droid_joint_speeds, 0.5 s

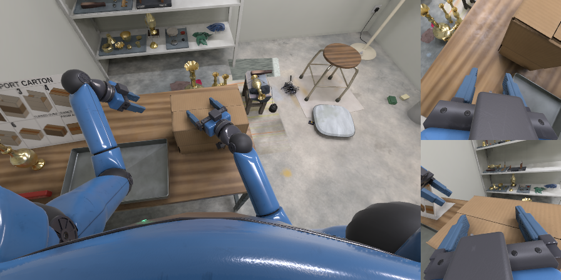R joints -23 -6 116 23 -34 -22, 540 35 226, 79 58 -20, 59 -81 0, 94. L joints 22 23 100 37 -111 -66, 578 286 205, 31 -48 -82, -87 -49 -4, 52. Torso joints 729. Base. Head 0 62. Camera 93 0 806, 47 0 -88, 0 -100 0

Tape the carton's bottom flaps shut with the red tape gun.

[0.00, 0.00, 0.00, 0.00, 0.00, 0.00, 0.00, 0.32, -0.21, 0.20, -0.63, 0.09, -0.68, 0.45, 0.000, 0.000, 0.000, 0.000, 0.00, 0.00]
